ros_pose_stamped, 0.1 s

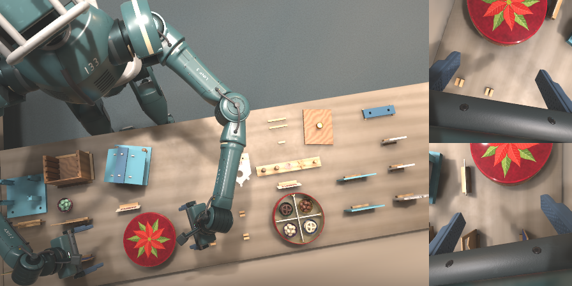R 548 -151 152, -1 47 -88, 100 2 0, 110. L 587 147 151, -1 -47 -88, -100 1 0, 110. Base. Camera 556 249 1182, -19 6 -98, 32 95 0
right_pose: {position: {x: 0.5482, y: -0.1506, z: 0.1517}, orientation: {x: -0.680, y: -0.692, z: -0.169, w: 0.174}}
right_gripper: {position: 0.1097}
left_pose: {position: {x: 0.5868, y: 0.1472, z: 0.1513}, orientation: {x: 0.683, y: -0.689, z: 0.170, w: 0.174}}
left_gripper: {position: 0.1097}
base: {forward: 0.0000, left: 0.0000, turn_left: 0.000}

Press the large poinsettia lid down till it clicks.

finished: true
